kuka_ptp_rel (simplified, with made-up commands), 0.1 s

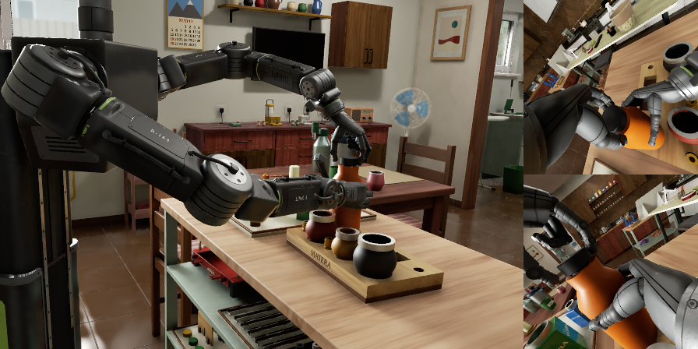R joints 56 -7 -76 54 52 -6 82, 573 270 148, -11 96 -26, 99 11 -1, 75, tips 13 -5 105, 18 82 106, 4 82 106, -10 82 103, -24 89 85. L joints 116 59 -122 102 82 -46 32, 569 274 226, -2 2 -100, -96 27 2, 50, tips 12 -8 104, 20 -70 105, 5 -71 105, -8 -34 56, -18 -32 49. Torso joints 797. Base. Camera 479 -873 426, -11 97 -21, 99 12 4

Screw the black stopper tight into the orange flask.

R: GRIP(60.1)
L: PTP_REL {A1 -0.34, A2 -2.66, A3 0.40, A4 -0.08, A5 -1.72, A6 -6.57, A7 11.27}
